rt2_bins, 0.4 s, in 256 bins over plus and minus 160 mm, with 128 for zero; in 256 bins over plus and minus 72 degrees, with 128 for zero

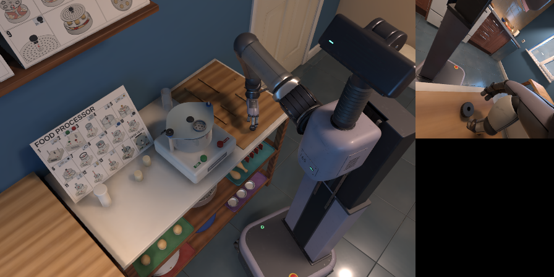R 34 -425 64, 0 0 -100, 45 89 0, 50, tips 12 8 104, 20 71 105, 5 71 105, -8 34 55. Base. Camera 663 388 1257, -27 -54 -80, -90 44 0

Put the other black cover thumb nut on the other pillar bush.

0 128 128 126 128 128 129 96 128 128 128 128 128 128 128 128 128 128 128 128 128 128 128
